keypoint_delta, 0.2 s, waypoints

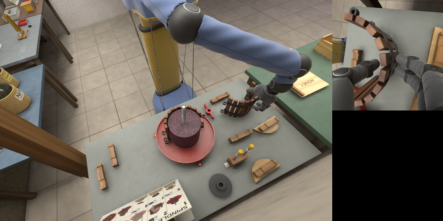R 424 765 546, 1 93 37, 52 31 -80, 34, tips 0 -29 177, 15 27 178, -15 27 178. Base. Camera 1631, -9 82 56, 99 11 0

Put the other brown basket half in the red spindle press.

R501500499510506484487493520t500513500i500491500m500490500 B500501500
